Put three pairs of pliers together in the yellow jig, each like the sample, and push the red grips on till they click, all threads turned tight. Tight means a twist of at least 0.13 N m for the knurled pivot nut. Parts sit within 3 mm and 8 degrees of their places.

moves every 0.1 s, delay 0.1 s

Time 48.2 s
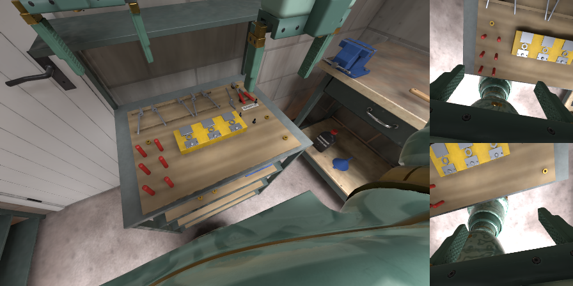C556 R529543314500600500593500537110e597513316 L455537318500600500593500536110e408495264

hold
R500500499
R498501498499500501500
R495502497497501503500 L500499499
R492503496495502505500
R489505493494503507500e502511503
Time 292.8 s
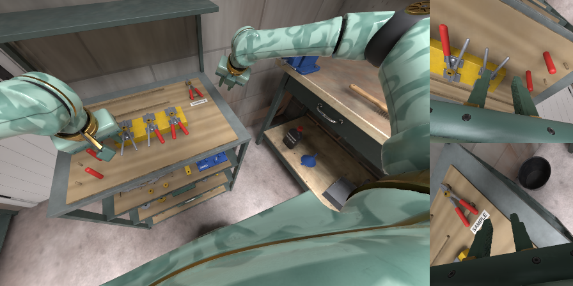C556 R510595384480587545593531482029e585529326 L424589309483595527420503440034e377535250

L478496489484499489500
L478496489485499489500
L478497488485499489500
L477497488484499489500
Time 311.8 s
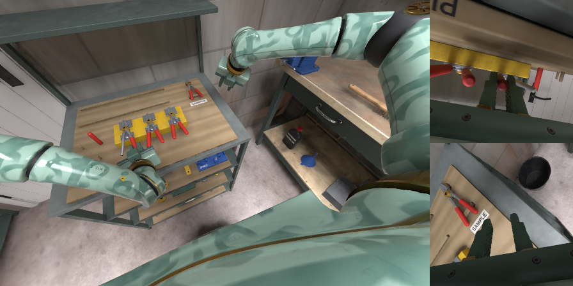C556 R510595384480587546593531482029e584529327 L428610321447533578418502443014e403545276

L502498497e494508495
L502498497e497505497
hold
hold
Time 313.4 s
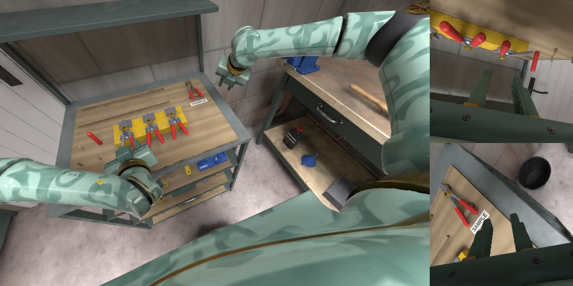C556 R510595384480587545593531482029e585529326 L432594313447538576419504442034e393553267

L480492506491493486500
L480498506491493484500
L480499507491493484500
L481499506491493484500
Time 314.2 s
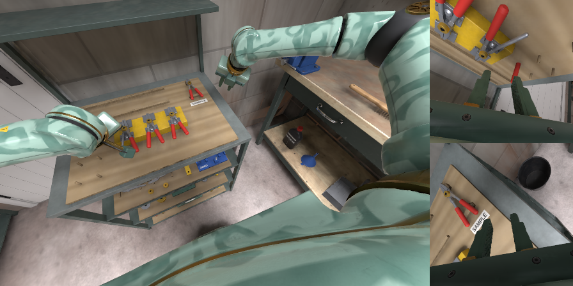C556 R510595384480587545593531482029e585529326 L415591318460576550439518423034e379539252

L481498506491493484500
L481498506491493484500
L481498506491492485500
L481497506491492485500
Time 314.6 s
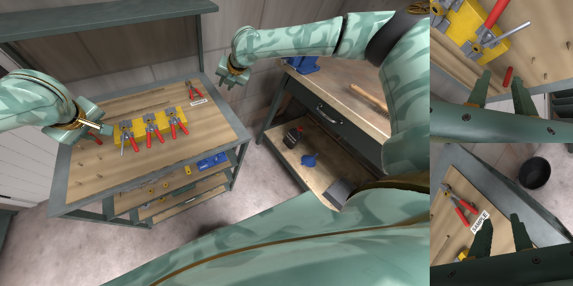C556 R510595384480587545593531482029e585529326 L407590321475590535451519415034e376538247

L482497506491493485500
L482498505491493485500
L483497506491492484500
L483497506491492485500
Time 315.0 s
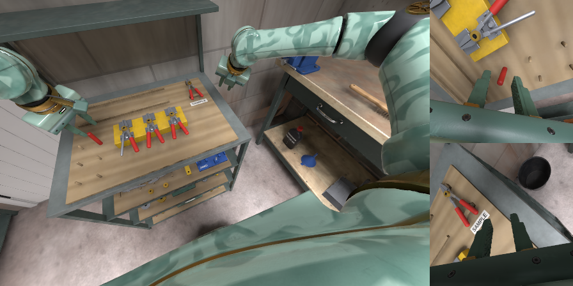C556 R510595384480587545593531482029e585529326 L400589324493598520466517408034e375537246

L482496506491493485500
L482496506491493485500
L482496506491492485500
L483498506490492485500
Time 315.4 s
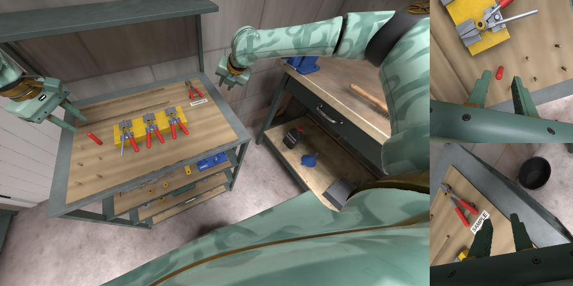C556 R510595384480587545593531482029e585529326 L392588326515599507479510403034e378537250

L483501506491493486500
L487514505493494489500
L492526503496496493500
L496528501498498497500
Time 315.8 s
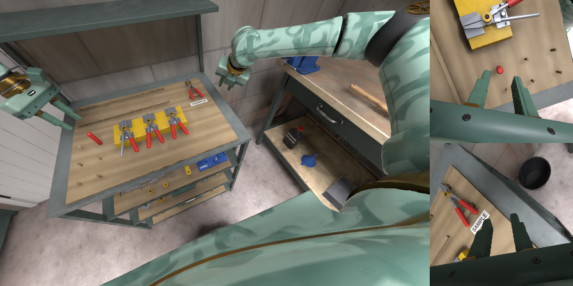C556 R510595384480587545593531482029e585529326 L386591329533594497489501401034e384539259

L498522500
L500512499
hold
hold
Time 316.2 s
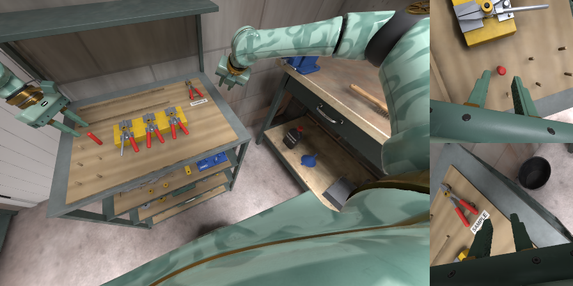C556 R510595384480587545593531482029e585529326 L386599329535594497490500401034e386544261

hold
L502507500
L505514499
L507517499
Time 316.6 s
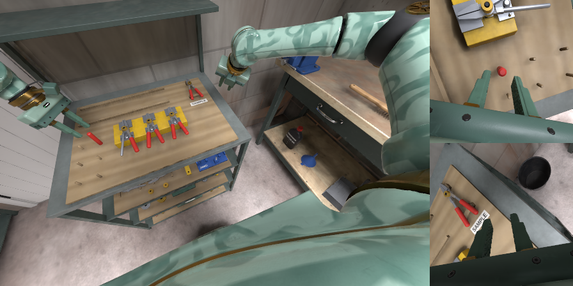C556 R510595384480587545593531482029e585529326 L386601329535594497490500401034e386545261

L506515499
L506513499
L504511499
L503507499
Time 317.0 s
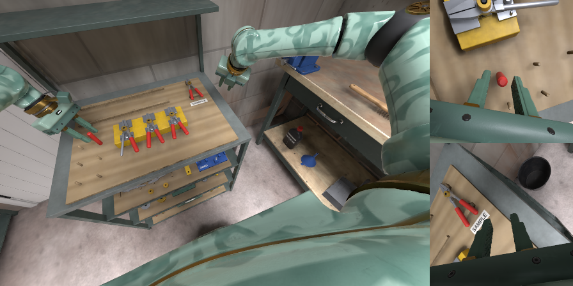C556 R510595384480587545593531482029e585529326 L389607329535594497490500401034e386548261

hold
hold
L500499499500500500466
hold
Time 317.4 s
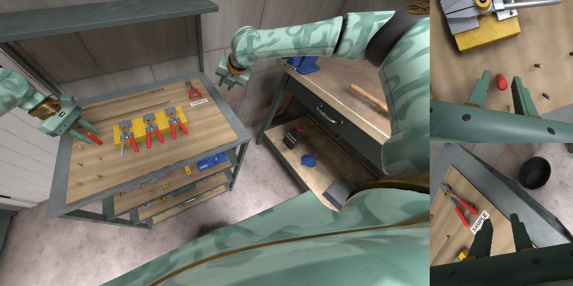C556 R510595384480587545593531482029e585529326 L389609329535594497490500400034e386549260

L500499500
hold
hold
hold
L500486499
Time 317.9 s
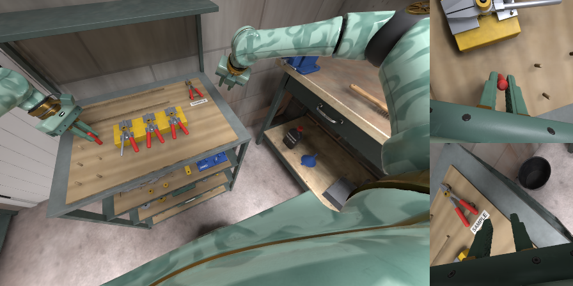C556 R510595384480587545593531482029e585529326 L389609329535594497490500400014e386549261

L500474499501500501500e494484495
L503474496504502504500e487482487
L507482493506506507500
L509493490509508510500
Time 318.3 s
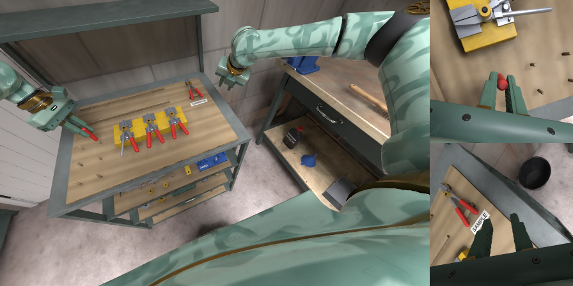C556 R510595384480587545593531482029e584529326 L390602329532595499489503401014e383545258

L510500489510509512500
L511503488511509512500
L512503488511510512500
L512503489511510512500
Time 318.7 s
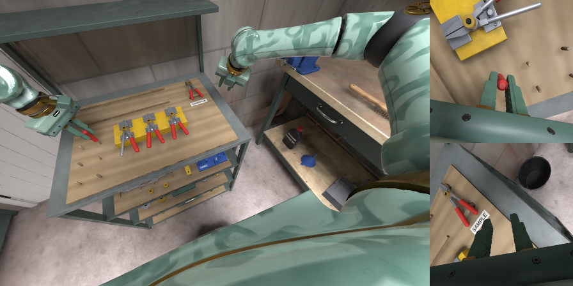C556 R510595384480587545593531482029e585529326 L394600324516598510476513404014e376543247

L512503490510509512500
L512502489510509512500
L512502489511509512500
L511502489511510512500
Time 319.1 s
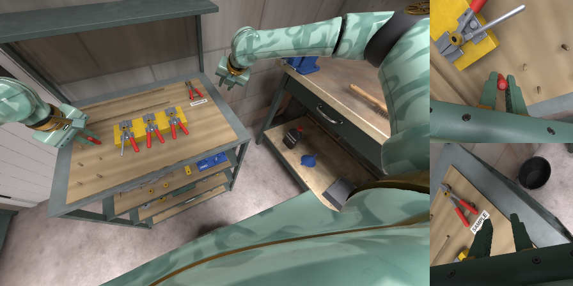C556 R510595384480587545593531482029e585529326 L398602320500597524459522411014e373544239

L512502489511510512500
L512501490511509512500
L512501490511509513500
L512502489510509513500
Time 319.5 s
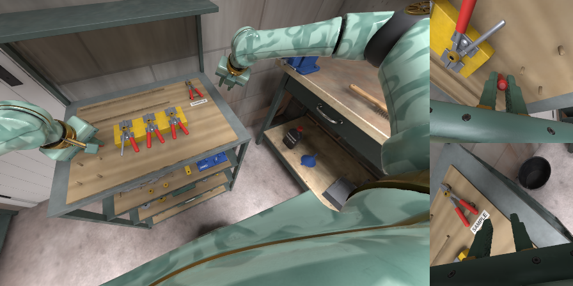C556 R510595384480587545593531482029e585529327 L403603316487590541443527422014e371546233

L512502489510509513500
L512501490511509513500
L513501489511510513500
L514500489511510512500
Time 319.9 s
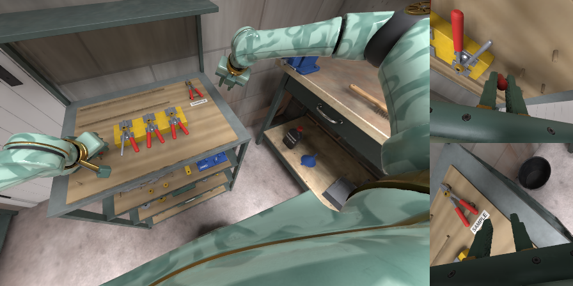C556 R510595384480587545593531482029e585529327 L408603311477579556429525435014e370550230

L513500489511509512500
L513500489512509512500
L514500489512509513500
L514500489511509513500
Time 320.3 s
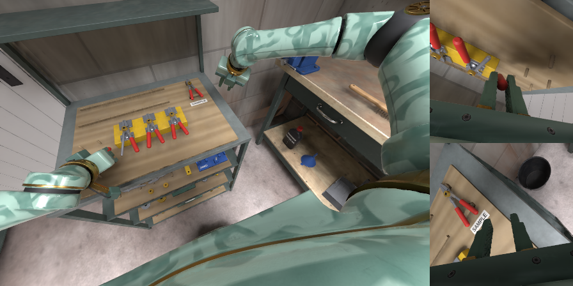C556 R510595384480587545593531482029e584529326 L413604307472564571416521449014e370555227

L514500489511509513500e503513498
L514500489511510513500e503512498
L514502489511509512500e503513497
L513506490510508511500
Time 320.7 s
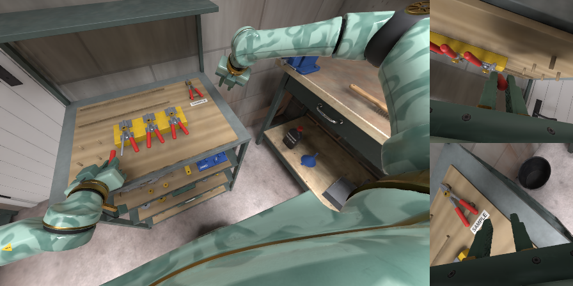C556 R510595384480587545593531482029e585529326 L419603302472546584407510464014e372561226

L511510492509507509500
L508515495505505506500
L504516497
L501511499501501501500
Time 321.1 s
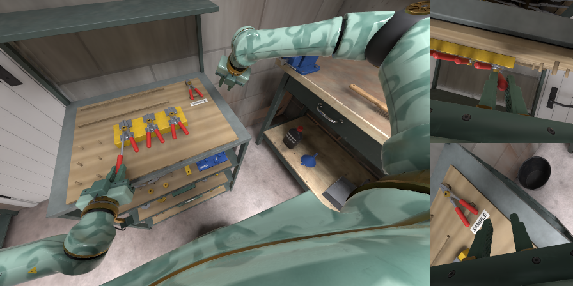C556 R510595384480587545593531482029e585529326 L424608299475533591404502473014e373566225

hold
L500500500500500500500
hold
hold
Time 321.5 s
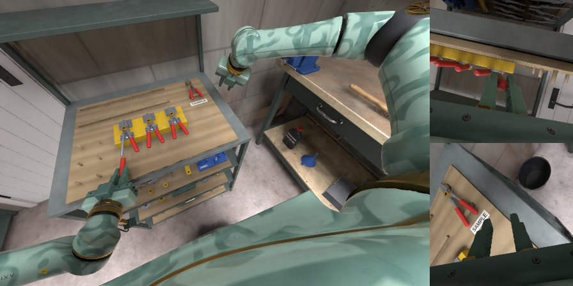C556 R510595384480587545593531482029e585529326 L424611299476532592403501474014e374568225

L497498502500499500500
L494497505
L494497506500499500500
L496499507
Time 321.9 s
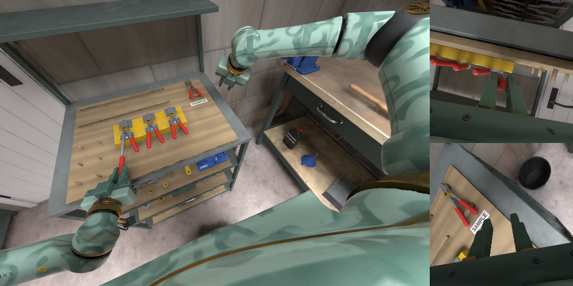C556 R510595384480587545593531482029e585529326 L423610300475532591404501473014e374567225

L497499509
L497499512
L495499519499501500500
L492499525
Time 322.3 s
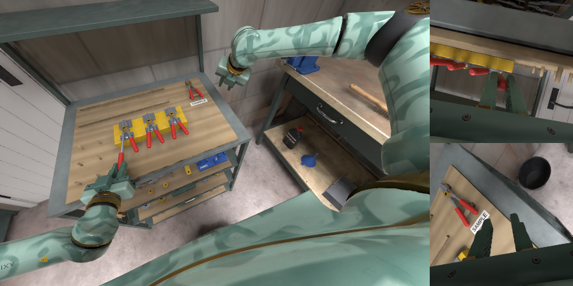C556 R510595384480587545593531482029e585529326 L421610304475532591404501473014e374566227

L492498524499501500500e499489513
L494498520
L495499515
L496500512500500500500
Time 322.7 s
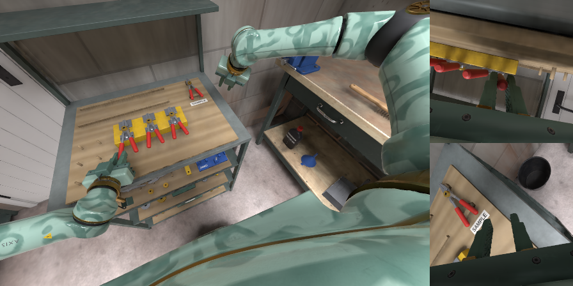C556 R510595384480587545593531482029e585529326 L418609314476533591403501474014e374562232

L497501511
L496501513
L496501513
hold
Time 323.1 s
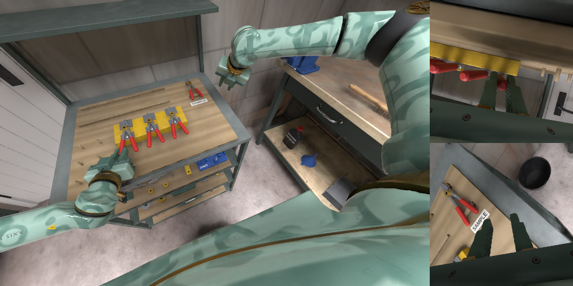C556 R510594384480587546593532482029e584529327 L418609317477534591403501475014e374562234

hold
L497500507
L498499503
L499498500
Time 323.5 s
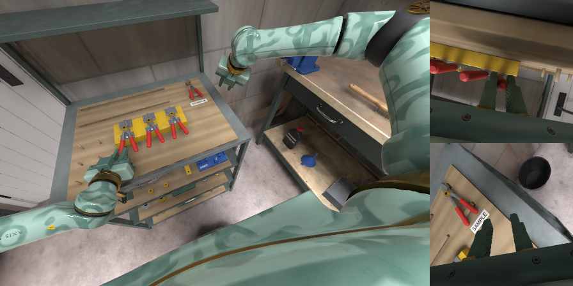C556 R510594384480587546593531482029e584529327 L418609317477534591403501475014e374562233

L500497497
hold
hold
hold
L500498497501500500510
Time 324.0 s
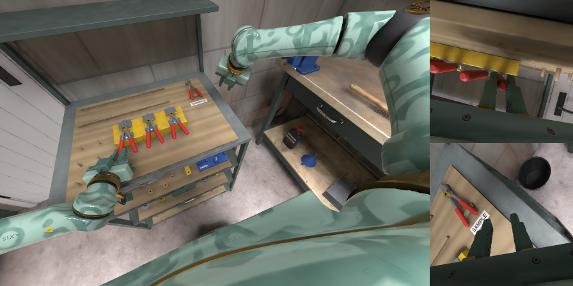C556 R510594384480587545593531482029e585529326 L418609316476534591403501475014e374562232

hold
hold
hold
L502498494
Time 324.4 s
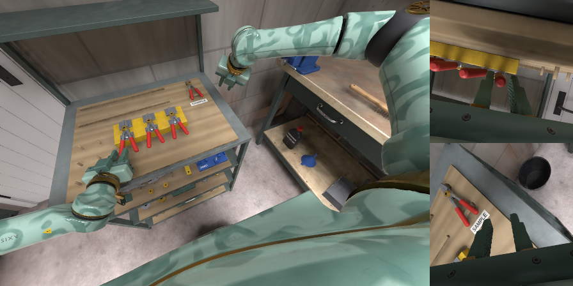C556 R510594384480587545593531482029e585529327 L418609315477534591403501475024e373562232

L504494485
L504487479
L501479479
L489476484e490481479
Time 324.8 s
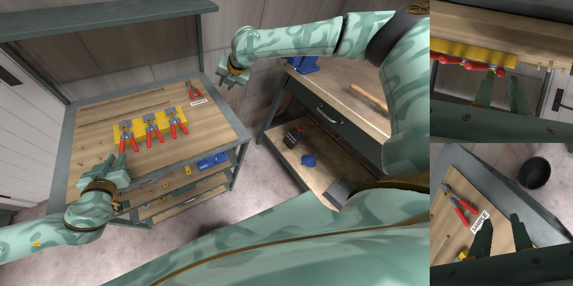C556 R510594384480587545593531482029e585529326 L419605309477534591403501475024e373562228

L471478490e488471468
L459482493500500500540
L454485493500500500540
L457487493500500500532
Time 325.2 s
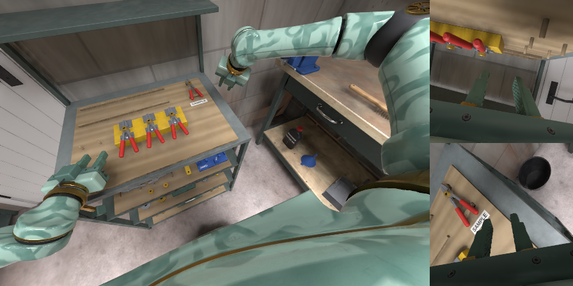C556 R510595384480587545593531482029e585529327 L406597305476534591403501475053e368552215

L463489494
L471491496
L478493497
L487495498
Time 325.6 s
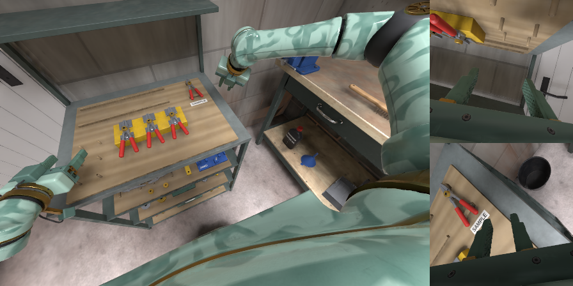C556 R510595384480587545593531482029e585529327 L392593303477533591403501475070e368545199

L494498499
hold
hold
hold
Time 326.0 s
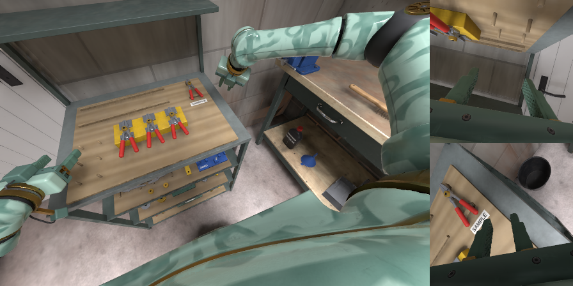C556 R510595384480587545593531482029e585529326 L389592302476533591403501475070e368544196

hold
hold
hold
hold
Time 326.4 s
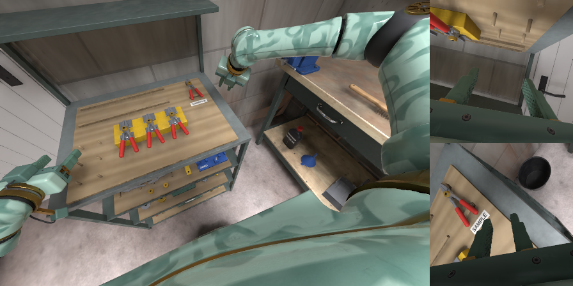C556 R510595384480587545593531482029e585529327 L389592302476533591403501475070e368544196

hold
hold
hold
hold
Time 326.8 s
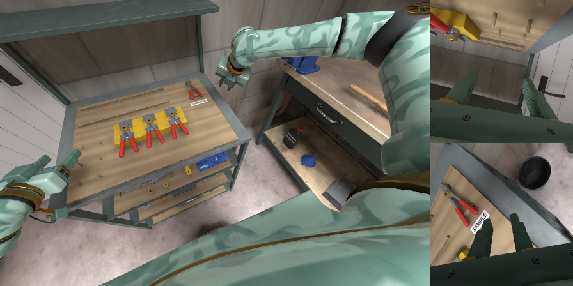C556 R510595384480587545593531482029e585529327 L389592302476533591403501475070e368544196

done
